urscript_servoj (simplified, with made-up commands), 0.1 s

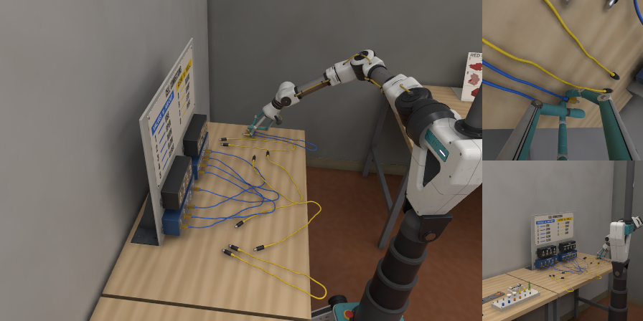R joints 58 90 -91 80 98 -26 -4, 469 -771 9, 50 -8 -86, 85 -13 50, 33, tips 0 41 169, 12 7 199, -13 7 199. Torso joints 449. Base. Camera 662 789 1052, -7 -79 -61, -100 7 3
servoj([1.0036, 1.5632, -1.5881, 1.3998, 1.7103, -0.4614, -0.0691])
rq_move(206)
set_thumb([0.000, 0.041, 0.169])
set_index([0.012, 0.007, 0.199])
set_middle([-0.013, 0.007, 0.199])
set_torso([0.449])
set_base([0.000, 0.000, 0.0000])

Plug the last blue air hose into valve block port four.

servoj([1.0035, 1.5627, -1.5882, 1.3986, 1.7117, -0.4615, -0.0705])
rq_move(239)
set_thumb([0.000, 0.041, 0.170])
set_index([-0.001, 0.000, 0.196])
set_middle([0.000, -0.001, 0.196])
set_base([0.000, 0.000, 0.0002])
